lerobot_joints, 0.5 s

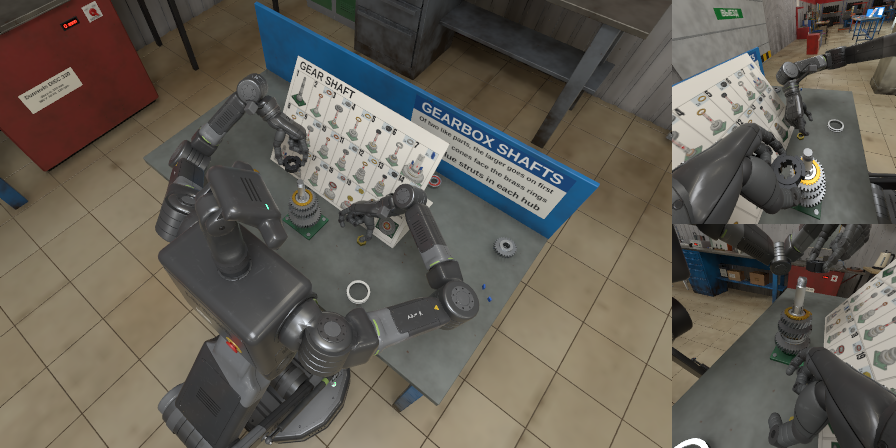R joints 72 30 -75 90 114 -76 -26, 374 -20 875, -51 1 -86, 1 100 0, 39, tips 15 10 115, 15 84 116, 6 44 74, -10 40 66, -21 40 59. L joints 50 50 -16 109 106 -98 6, 380 210 1026, -40 -29 -87, -59 81 0, 32, tips 15 -13 124, 15 -76 125, 6 -45 63, -10 -43 56, -22 -42 51. Torso joints 253. Base. Camera -97 -366 1924, 38 33 -86, 65 -76 -1
{"right_j1.pos": 71.8, "right_j2.pos": 30.0, "right_j3.pos": -74.7, "right_j4.pos": 90.4, "right_j5.pos": 114.2, "right_j6.pos": -75.6, "right_j7.pos": -26.1, "right_grip.pos": 41, "right_thumb_x.pos": 14.8, "right_thumb_y.pos": 9.9, "right_thumb_z.pos": 115.3, "right_index_x.pos": 15.0, "right_index_y.pos": 84.0, "right_index_z.pos": 116.0, "right_middle_x.pos": 6.3, "right_middle_y.pos": 43.7, "right_middle_z.pos": 73.8, "right_ring_x.pos": -10.0, "right_ring_y.pos": 39.9, "right_ring_z.pos": 66.3, "right_little_x.pos": -21.2, "right_little_y.pos": 39.6, "right_little_z.pos": 59.0, "left_j1.pos": 50.3, "left_j2.pos": 49.7, "left_j3.pos": -15.9, "left_j4.pos": 108.6, "left_j5.pos": 106.1, "left_j6.pos": -98.0, "left_j7.pos": 5.6, "left_grip.pos": 33, "left_thumb_x.pos": 14.6, "left_thumb_y.pos": -13.2, "left_thumb_z.pos": 124.4, "left_index_x.pos": 15.2, "left_index_y.pos": -75.9, "left_index_z.pos": 125.3, "left_middle_x.pos": 6.0, "left_middle_y.pos": -44.7, "left_middle_z.pos": 62.9, "left_ring_x.pos": -10.1, "left_ring_y.pos": -42.5, "left_ring_z.pos": 55.7, "left_little_x.pos": -21.9, "left_little_y.pos": -41.6, "left_little_z.pos": 50.7, "t1.pos": 253.5, "forward.pos": 0.0, "left.pos": 0.0, "turn_left.pos": 0.0}

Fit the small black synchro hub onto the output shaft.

{"right_j1.pos": 71.8, "right_j2.pos": 30.0, "right_j3.pos": -74.7, "right_j4.pos": 90.5, "right_j5.pos": 114.2, "right_j6.pos": -75.5, "right_j7.pos": -26.0, "right_grip.pos": 40, "right_thumb_x.pos": 14.8, "right_thumb_y.pos": 9.8, "right_thumb_z.pos": 115.3, "right_index_x.pos": 15.0, "right_index_y.pos": 84.2, "right_index_z.pos": 116.1, "right_middle_x.pos": 6.3, "right_middle_y.pos": 43.9, "right_middle_z.pos": 73.9, "right_ring_x.pos": -10.0, "right_ring_y.pos": 39.9, "right_ring_z.pos": 66.2, "right_little_x.pos": -20.9, "right_little_y.pos": 39.6, "right_little_z.pos": 59.0, "left_j1.pos": 54.0, "left_j2.pos": 44.2, "left_j3.pos": -20.5, "left_j4.pos": 113.4, "left_j5.pos": 106.4, "left_j6.pos": -97.7, "left_j7.pos": 10.9, "left_grip.pos": 18, "left_thumb_x.pos": 17.0, "left_thumb_y.pos": -36.1, "left_thumb_z.pos": 120.4, "left_index_x.pos": 17.3, "left_index_y.pos": -53.1, "left_index_z.pos": 120.3, "left_middle_x.pos": 6.0, "left_middle_y.pos": -44.4, "left_middle_z.pos": 63.1, "left_ring_x.pos": -10.6, "left_ring_y.pos": -42.0, "left_ring_z.pos": 56.2, "left_little_x.pos": -21.5, "left_little_y.pos": -41.6, "left_little_z.pos": 50.7, "t1.pos": 253.5, "forward.pos": -0.1, "left.pos": 0.0, "turn_left.pos": 0.0}
